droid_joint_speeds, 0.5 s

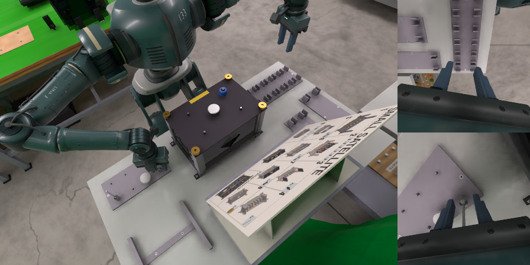R joints 97 65 -120 126 -102 69 93, 342 -263 30, 0 0 -100, 50 86 0, 37. L joints 109 84 -87 125 -75 106 -60, 320 351 237, 0 0 -100, -97 23 0, 42. Torso joints 364. Base. Camera 731 -255 763, -49 23 -84, 57 81 -11

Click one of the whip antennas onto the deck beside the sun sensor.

[0.00, 0.00, 0.00, 0.00, 0.00, 0.00, 0.00, 1.00, 0.00, 0.00, 0.00, 0.00, 0.00, 0.00, 0.00, 0.62, 0.000, 0.000, 0.000, 0.000]
